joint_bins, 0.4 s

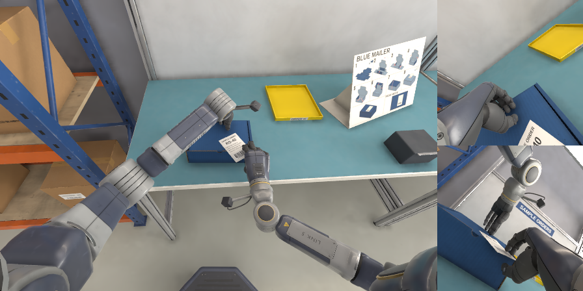R joints 74 31 -129 100 -73 -52 103, 508 -98 977, 79 5 -61, 61 3 79, 23, tips 15 26 124, 23 65 125, 6 64 124, -10 40 66, -21 39 59. L joints -2 55 -50 63 14 -71 49, 636 -33 995, 4 -8 -100, -100 0 -4, 10, tips 15 -34 125, 21 -59 125, 4 -59 125, -12 -60 122, -28 -62 109. Torso joints 680. Base. Head 0 52. Camera 108 0 1535, 62 0 -79, 0 -100 0

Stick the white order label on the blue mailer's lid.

128 172 115 129 92 156 198 68 128 128 128 128 130 129 128 131 129 128 128 128 128 128 128 128 128 128 128 128 128 128 30 128 128 128 128 128 128 128 127 128 128 128 128 128 128 128 128 128 128 128 128 128
